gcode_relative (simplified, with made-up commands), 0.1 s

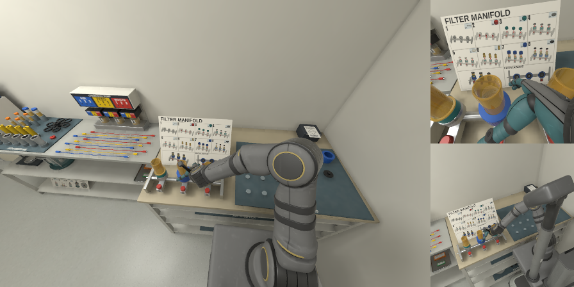R 375 357 941, -2 73 -68, 88 -31 -35, 81, tips 13 -15 101, 18 110 90, 4 111 90. Base. Camera 18 168 1551, 68 8 -73, 11 -99 0

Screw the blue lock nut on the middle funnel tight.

G91 G1 X2.4 Y1.7 Z-2.7 A-1.3 B-2.8 C-2.9 S80.6
M100 (thumb) 0.0 1.9 0.4
M100 (index) -0.2 -4.6 3.7
M100 (middle) -0.1 -3.3 1.9
